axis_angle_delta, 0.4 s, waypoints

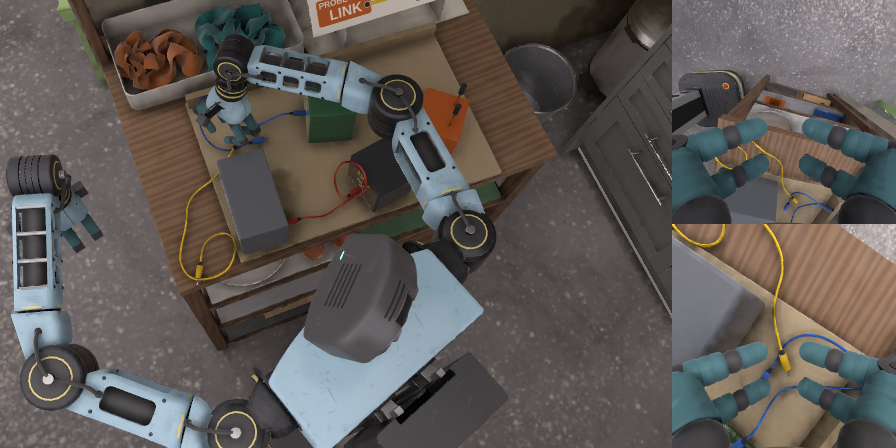R 581 -103 985, -6 25 -97, 97 23 0, 23, tips 18 -20 109, 19 20 109, -19 19 109, -19 -20 109. L 567 238 1068, 0 0 -100, 100 -4 0, 26, tips 19 22 109, 19 -21 109, -19 -21 109, -19 21 109. Base. Camera -2 204 2285, 21 -26 -94, -65 -76 7

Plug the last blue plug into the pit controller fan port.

right position: 0.1 -0.2 -1.7; rotation: -0.18 -0.09 0.98 2.5; gripper: 1.6; thumb: 0.0 0.4 -0.3; index: 0.0 -0.7 -0.4; middle: 0.0 -0.7 -0.4; ring: 0.0 0.7 -0.4
left gripper: 2.6; thumb: 0.0 0.0 0.0; index: 0.0 0.0 0.0; middle: 0.0 0.0 0.0; ring: 0.0 0.0 0.0
base: 0.0 0.0 0.0
